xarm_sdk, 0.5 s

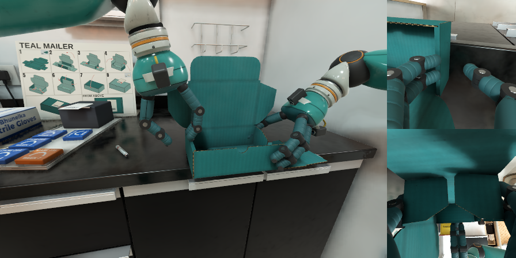R 508 -180 28, -7 73 -68, -100 -9 0, 106, tips 0 -62 146, 12 62 147, -12 62 147. L 483 7 67, 6 -24 -97, -10 97 -24, 28, tips 0 24 145, 12 -21 145, -12 -21 145. Base. Head -3 20. Camera 200 -5 182, 94 -5 -34, -6 -100 0
right.set_servo_cartesian([507.9, -179.5, 28.0, 179.9, 47.2, -85.0])
right.set_gripper_position(718)
right.move_thumb(0.0, -61.8, 145.5)
right.move_index(11.5, 61.9, 146.8)
right.move_middle(-11.5, 61.8, 146.8)
left.set_servo_cartesian([482.5, 7.3, 67.2, -166.1, 1.8, -173.5])
left.set_gripper_position(191)
left.move_thumb(0.0, 24.3, 145.2)
left.move_index(11.5, -21.0, 145.0)
left.move_middle(-11.5, -21.4, 145.5)
base.move(0.0, 0.0, 0.0)
head.move(-3.3, 20.1)

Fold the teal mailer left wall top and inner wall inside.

right.set_servo_cartesian([508.5, -179.1, 27.5, 179.9, 47.2, -84.7])
right.set_gripper_position(619)
right.move_thumb(0.0, -34.8, 146.5)
right.move_index(11.5, 36.9, 148.8)
right.move_middle(-11.5, 36.8, 148.8)
left.set_servo_cartesian([481.4, 8.0, 55.7, -166.9, 1.5, -173.5])
left.set_gripper_position(219)
left.move_thumb(0.0, 24.1, 145.2)
left.move_index(11.5, -26.3, 148.0)
left.move_middle(-11.5, -24.5, 147.3)
